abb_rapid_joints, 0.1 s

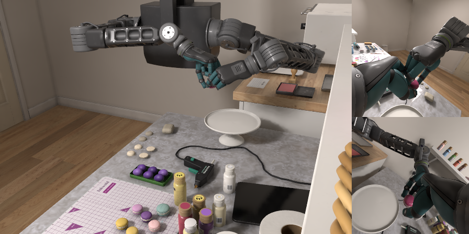R joints 94 3 -86 104 -109 44 -155, 341 269 247, 9 28 -96, 9 95 29, 28, tips 15 17 124, 15 76 125, 6 44 66, -10 42 59. L joints -39 68 49 128 128 -66 1, 346 276 247, -29 -66 -69, -86 49 -11, 17, tips 15 -22 124, 15 -66 125, 6 -44 63, -10 -42 56. Torso joints 393. Base. Camera 1382 612 637, -82 -38 -43, -41 91 -3
T_ROB_R: MoveAbsJ [93.9,3.3,-85.7,104.0,-108.9,44.0,-154.6], vmax, fine, tool0;
T_ROB_R: g_MoveTo 27.8;
T_ROB_R: Set_thumb [14.9,17.3,124.4];
T_ROB_R: Set_index [15.2,76.4,125.4];
T_ROB_R: Set_middle [6.3,43.8,66.0];
T_ROB_R: Set_ring [-10.1,41.8,58.5];
T_ROB_L: MoveAbsJ [-39.1,67.7,49.0,128.0,127.6,-66.1,1.3], vmax, fine, tool0;
T_ROB_L: g_MoveTo 17.4;
T_ROB_L: Set_thumb [14.8,-22.5,124.1];
T_ROB_L: Set_index [14.9,-65.7,124.9];
T_ROB_L: Set_middle [6.3,-44.0,63.2];
T_ROB_L: Set_ring [-10.0,-42.2,56.1];
Set_torso [393.4];
Set_base [0.0,0.0,0.0];

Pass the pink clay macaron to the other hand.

T_ROB_R: g_MoveTo 29.3;
T_ROB_R: Set_thumb [15.0,15.4,124.4];
T_ROB_R: Set_index [15.2,77.8,125.4];
T_ROB_R: Set_middle [6.3,43.8,72.0];
T_ROB_R: Set_ring [-10.1,40.8,64.5];
T_ROB_L: g_MoveTo 2.2;
T_ROB_L: Set_thumb [15.8,-32.9,122.2];
T_ROB_L: Set_index [16.3,-55.3,122.3];
T_ROB_L: Set_middle [6.3,-44.8,62.7];
T_ROB_L: Set_ring [-10.0,-43.6,55.6];
Set_base [0.0,-0.1,0.0];
